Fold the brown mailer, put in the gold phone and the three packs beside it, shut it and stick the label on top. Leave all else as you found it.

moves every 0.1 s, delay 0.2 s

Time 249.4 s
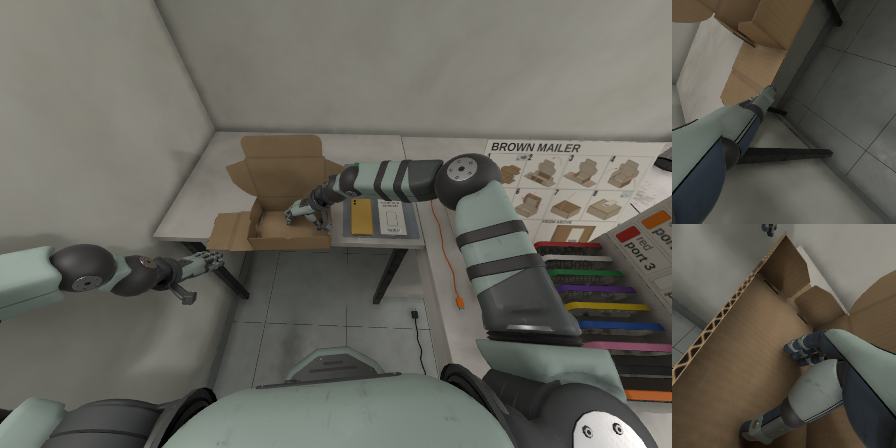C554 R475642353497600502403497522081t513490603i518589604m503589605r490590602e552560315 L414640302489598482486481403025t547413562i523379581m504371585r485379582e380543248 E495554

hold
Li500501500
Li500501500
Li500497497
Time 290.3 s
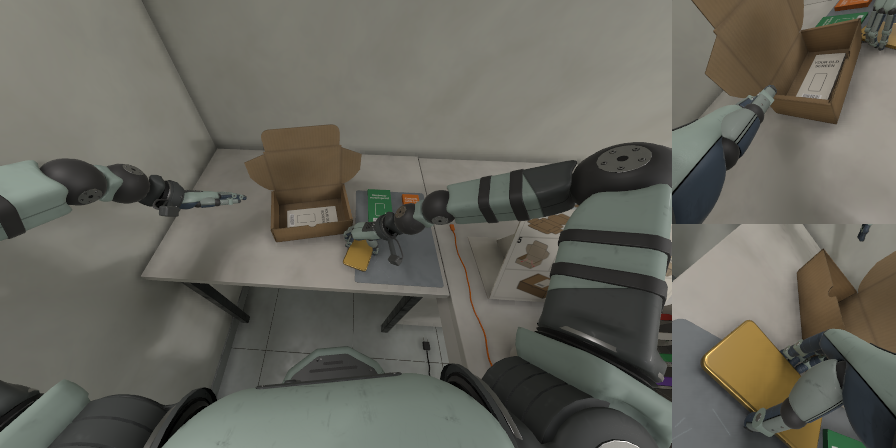C554 R519642332500600500408500539068t512498604i517579607m503577605r489578602e589547301 L429613334523594476454489412024t547413562i522380581m503372586r485379582e388537261 E495554

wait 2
R500494500
R500484500
R500469500
R499458499
R495454504500503500500
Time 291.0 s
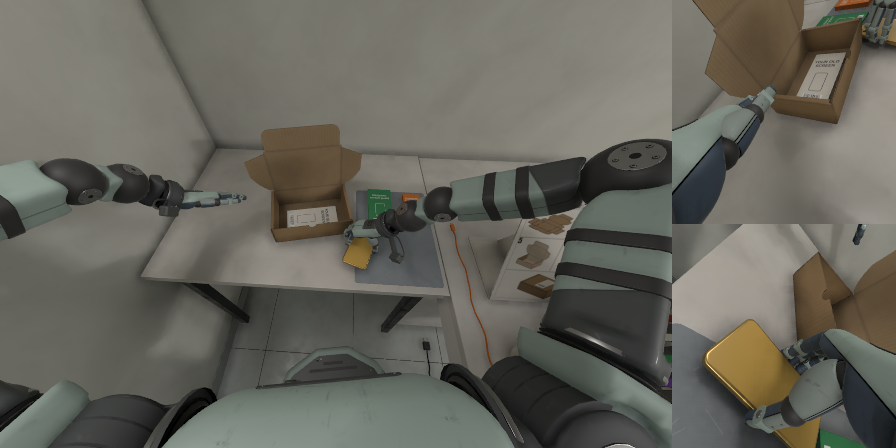C554 R519638331500600500408500539067t513500605i517580607m503578605r489578603e590545299 L429613333523594476454489412024t547413562i522380581m503372586r485379582e388537260 E495554

R491458511500506500500
R484471520500514500500t499522500i500495501
R479484526500521500500e475492510
R475492529500524500500
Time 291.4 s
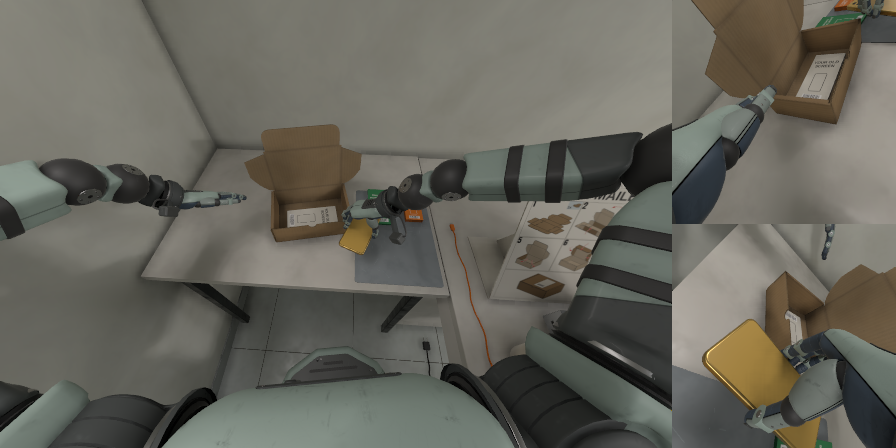C554 R516620335500600500411500545067t513500605i517580607m503578605r489578603e590534294 L429613333523594476454489412024t547413562i522380581m503372586r485379582e388537261 E495554

R472495530500525500500
R469497527501525500500t498521499m501491499
R468498522501524500500
R466499517501525500500
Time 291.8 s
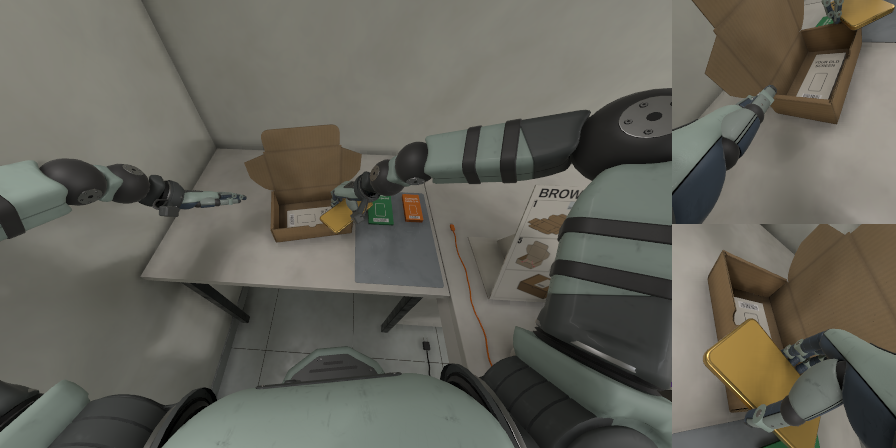C554 R505618347500600499432501573067t513500605i517580607m503578605r489578602e576531299 L429613333523594476454489412024t547413562i522380581m503372586r485379582e388537261 E495554

R465501513500525500500
R466503510500525501500
R469507509501524501500
R475518507501518500500
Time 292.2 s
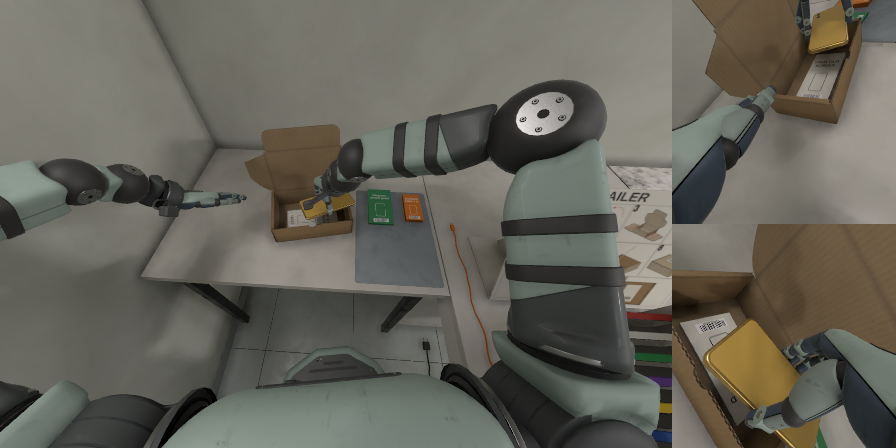C554 R490618355500600499462501593067t513500605i517580607m503578605r489579602e554531303 L429613333523594476454489412024t547413562i522380581m503372586r485379582e388537260 E495554

R481530506501511500500
R491537505501505500500
R497536503t498516500i500496501m500493500r501497500
R501528501500500500500t499505500i500499500m500498500r500499500
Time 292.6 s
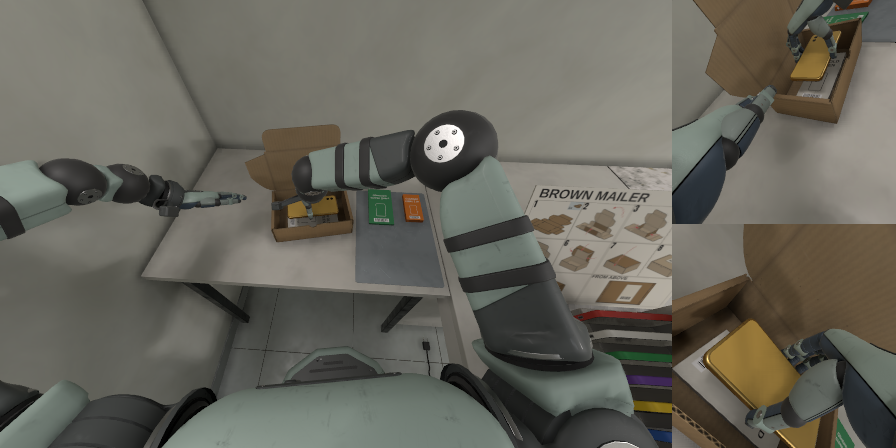C554 R480628358500600500484500599067t513500604i517580607m503578605r489579602e535539305 L430613333523594476454489412024t547413562i522380581m503372586r485379582e389537261 E495554

R502518500t500499500i500501500m500501500r500501500e498516505
R501508499e500511504
Ri500502500m500501500r500501500
R501499499t500500501m500501500r500502500
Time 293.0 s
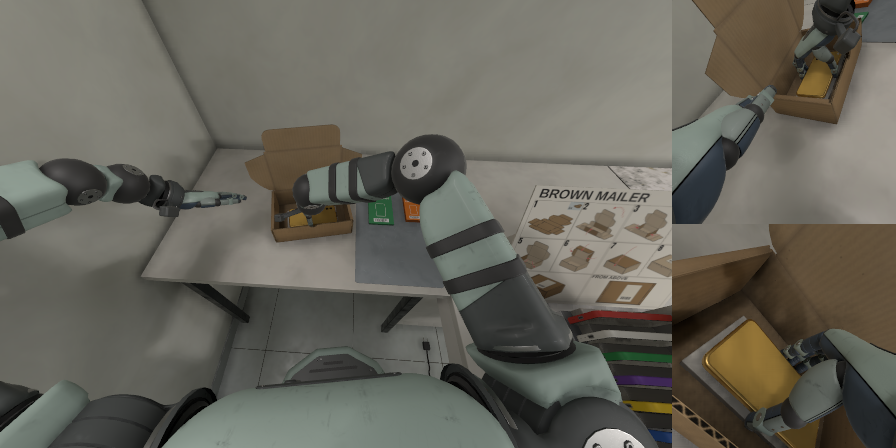C554 R480639359500600500485500599070t512498604i517580607m503579605r489579602e532548307 L430613333523594476454489412024t547413562i522380581m503372586r485379582e388537260 E495554

Rt500498500i500504499m500503500r500503500
Rt500492499i500512496m500508500r500507500
Ri500512495m500508500r500507500
Rt500495499i500508496r500506500
Ri500503498
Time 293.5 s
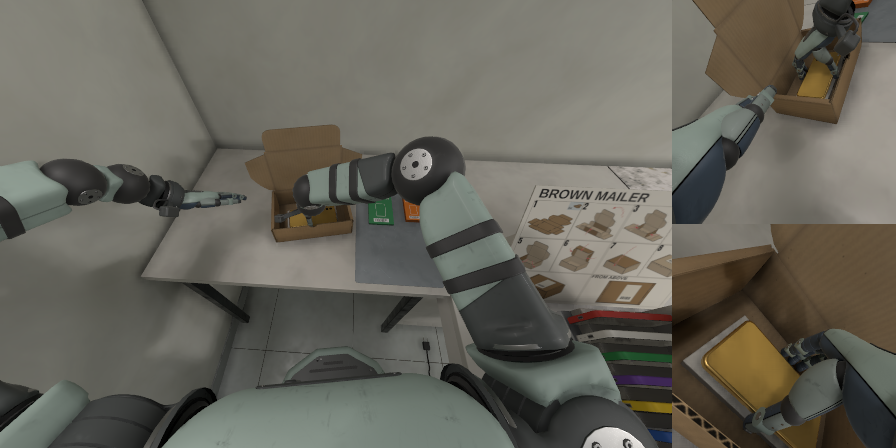C554 R479639359500600500485500599077t512495604i517585606m503583605r489583603e532549308 L430613333523594476454489412024t547413562i522380581m503372586r485379582e388537261 E495554

Ri501501499
hold
Ri500501499
Ri500501500
R501490498i500501500
R501473497i500501500
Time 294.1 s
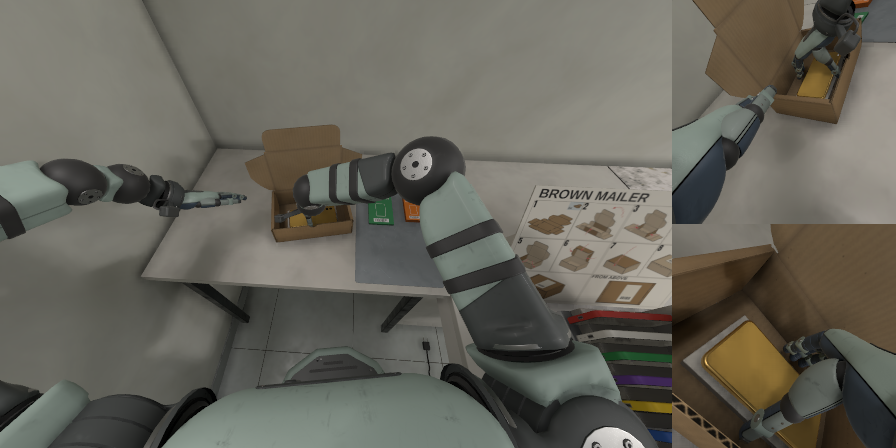C554 R480639359500600500485500599081t512490603i518588605m503589605r489589603e532549308 L430613333523594476454489412024t547413562i522380581m503372586r485379582e388537261 E495554

R506458497500498500500
R515452496500495500500
R529460496500488500500
R543476497500478500500
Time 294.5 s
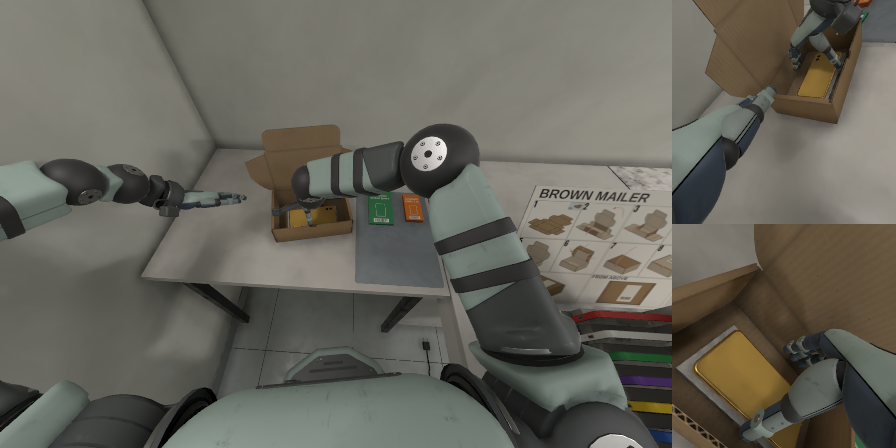C554 R480630358500600500484500599081t512490603i518588604m503589605r489589603e535542306 L430614333523594476454489412024t547413562i522380581m503372586r485379582e388537260 E495554

R553491498499472500500
R558497499499471500500
R559498499500471501500e569507490
R558499499500470501500e562512488
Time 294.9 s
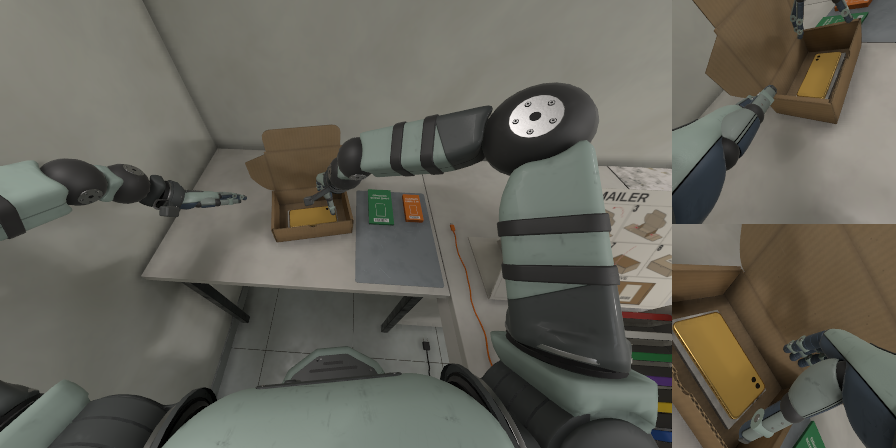C554 R496618358501600500457500590081t512490603i517588604m503589605r489589603e557532304 L430613333523594476454489412024t547413562i522380581m503372586r485379582e388537261 E495554

R552503503500470500500t500496498i500504498m500505498r500504498e545515491
R544509509500470500500i500505498r500505497
R536516515500470499500i500504498r500504498
R529519520500470499500
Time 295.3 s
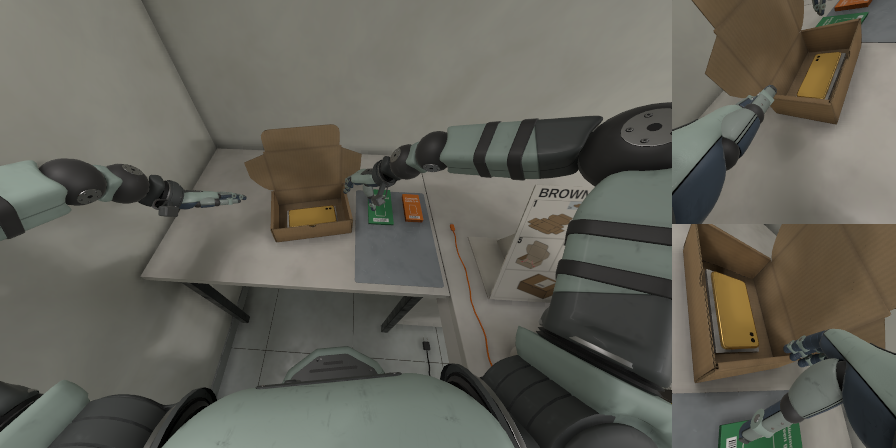C554 R519618358500600500423500564081t512489603i517589604m503590605r489590602e582535299 L429613333523594476454489412024t547413562i522380581m503372586r485379582e388537261 E495554

R525521522500471500500
R523521521500472500500
R518516515500479500500
R509508507500489500500
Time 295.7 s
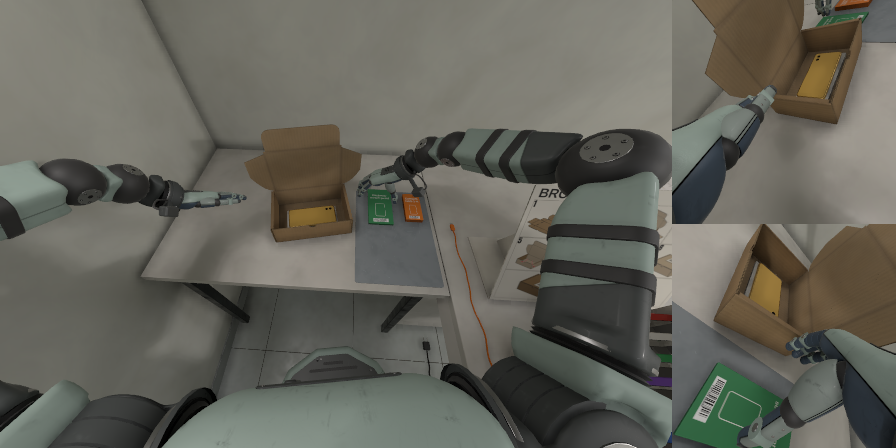C554 R533626366500600500403500525081t512486601i517593602m503594603r489594600e583545303 L429613333523594476454489412024t547413562i522380581m503372586r485379582e388537260 E495554

hold
hold
hold
hold
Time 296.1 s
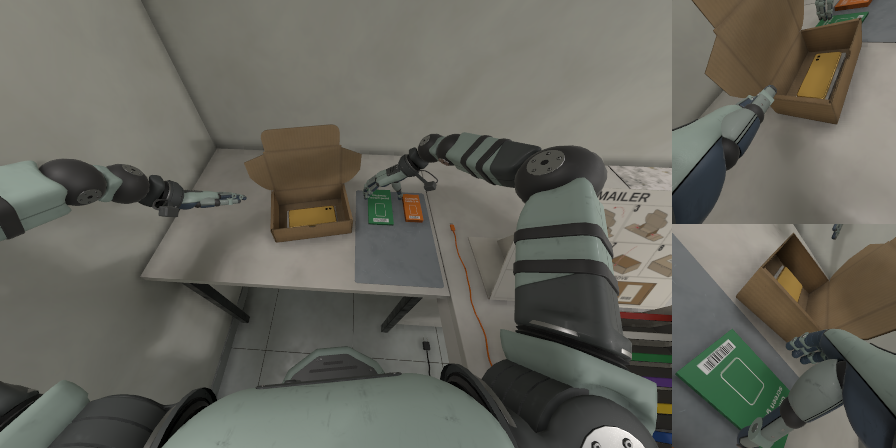C554 R537631371500600500400500505081t512486601i517593602m503594603r489594600e578553308 L429613333523594476454489412024t547413562i522380581m503372586r485379582e388537260 E495554

R500515500
R499528500501501500500
R499530499
R500520499
